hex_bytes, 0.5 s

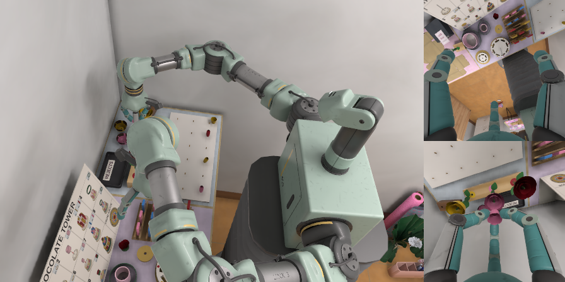R -163 1018 878, 0 100 0, -78 0 -63, 22, tips 0 -18 147, 16 10 146, -17 10 146. L -49 771 419, 0 100 0, 4 0 100, 142, tips 0 82 147, 71 -41 147, -71 -41 147. Base. Camera 1291, 9 78 62, 99 -11 0

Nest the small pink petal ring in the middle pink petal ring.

8047FE935800800800F31800800800800800800800800800800800800800800800000800800800800800800800800800800800800
